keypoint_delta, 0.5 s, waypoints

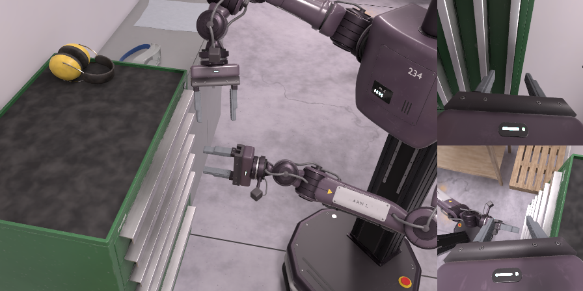R 11 643 809, 6 86 -50, -99 0 -12, 70. L -7 816 835, -98 0 19, 0 -100 0, 66. Camera 880, 2 67 74, 100 -3 0

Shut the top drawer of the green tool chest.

R500500500500500500500500500 L502499499499500501499500501
